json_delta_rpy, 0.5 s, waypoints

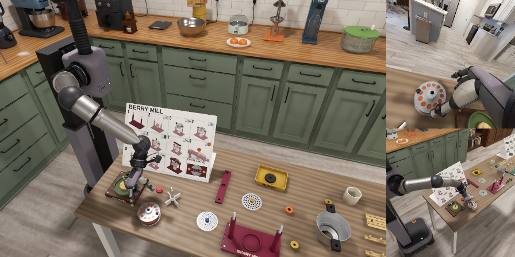R 583 -377 96, 43 -12 -89, -28 -96 0, 59, tips 13 -9 103, 13 87 104, 5 36 62, -8 34 56. Base. Camera 1029 -808 921, -35 68 -64, 89 45 -1

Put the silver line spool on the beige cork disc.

{"arm": {"position": {"x": 14.5, "y": -6.2, "z": -27.1}, "rotation": {"roll": -0.4, "pitch": 0.3, "yaw": 0.0}, "grip": 0.48, "thumb": {"thumb_x": -0.4, "thumb_y": 15.1, "thumb_z": 0.8}, "index": {"index_x": 0.2, "index_y": -9.7, "index_z": 0.6}, "middle": {"middle_x": 0.0, "middle_y": 0.4, "middle_z": -0.7}, "ring": {"ring_x": 0.0, "ring_y": 0.0, "ring_z": 0.1}}}
